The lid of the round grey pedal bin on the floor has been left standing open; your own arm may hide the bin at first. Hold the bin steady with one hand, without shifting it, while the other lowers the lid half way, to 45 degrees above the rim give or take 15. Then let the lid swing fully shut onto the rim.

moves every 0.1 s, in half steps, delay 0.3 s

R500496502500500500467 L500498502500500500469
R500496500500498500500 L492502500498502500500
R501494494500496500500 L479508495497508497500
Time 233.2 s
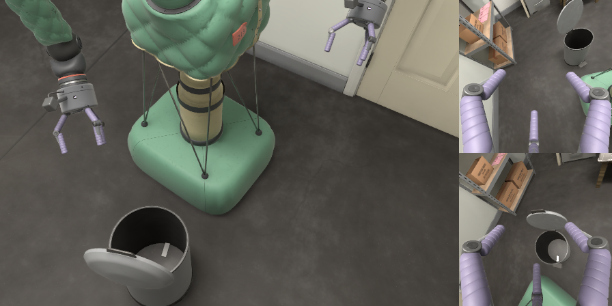C558 R421729394526558423405501469102e403608427 L576704449469562428407498537102e575592534

R503490486500490500500 L457518489493516492500
R502486480500484500500 L436528482492522490500
R504482474500480500500 L417538476488528487500
R504482470500478500500 L407544474488532487500
R505480468500478502500 L402546472487534485500
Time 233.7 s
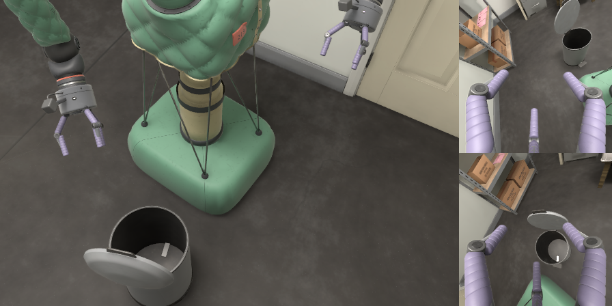C558 R422729393528558424406501466090e404607427 L572707448467561428410501543089e575593533

R505480466500478502500 L402548472487534485500
R505480468500478500500 L402548472487534485500
R505480468500476500500 L402548472487534485500
R505480468502476500500 L402548472487534485500
R503480468502476500500 L402546472485534484500
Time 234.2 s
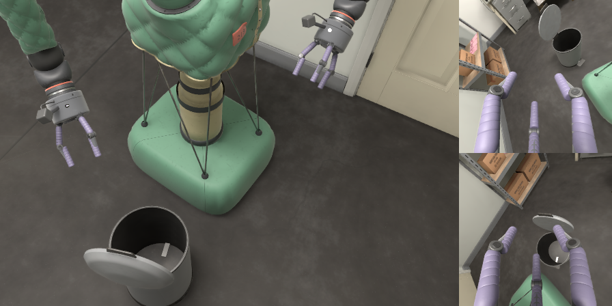C558 R423725386539559429413500451069e406603425 L551717441456559432423514562071e573602523

R505480468500478500500 L402546472485534486500
R505480468500478500500 L401546474487534487500
R505480468500478500500 L403548475487534485500
R505480468500476500500 L404548473487534485500
R503480468500476500500 L404548473487534485500
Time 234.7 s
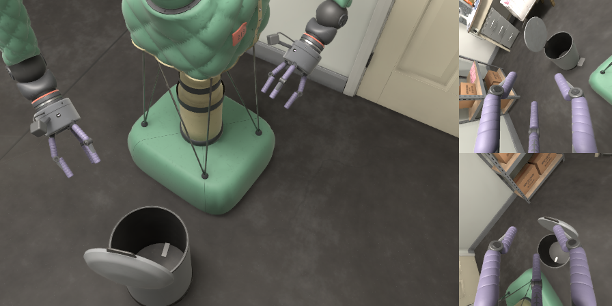C558 R423722379551559438422500437069e407600422 L530728435446558439444529577071e568612510

R505480468500476500500 L404548473487534485500
R503480468500478502500 L401548474487534485500
R505480468500478502500 L404548473485534484500
R504480470500478500500 L404546473485534484500
R505480468500476500500 L404548473487534485500
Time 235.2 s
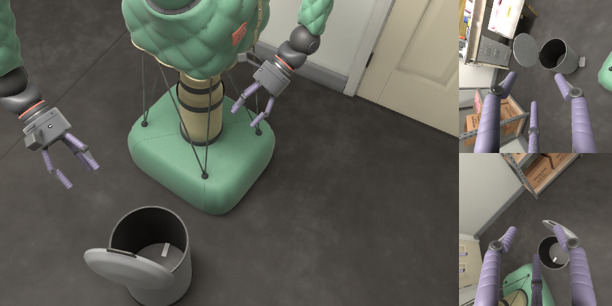C558 R424718371561560448434501424069e409599418 L509739429437559449469541586071e557622497

R505480468502476500500 L404548473487534485500
R503480468500478500500 L404548473487534487500
R504480470500478500500 L404548473487534487500
R502480470500478500500 L404546471487534485500
R503478468500476500500 L404548471485534484500
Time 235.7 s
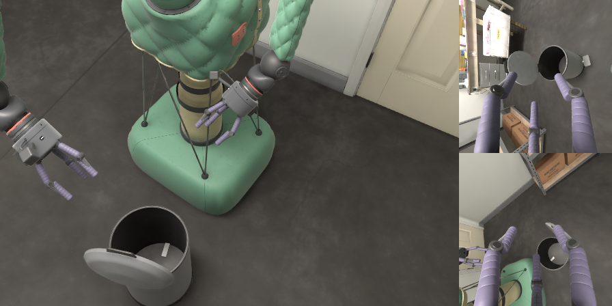C558 R425715364568561459448501414069e410598415 L488750423432562460496552586071e543632485

R505480468500476502500 L406546471485534484500
R504480470500478502500 L406548471487534485500
R504480470502478500500 L406546471487534485500
R504480470502478500500 L408546472487532487500
R502482472500480500500 L413542475487530487500
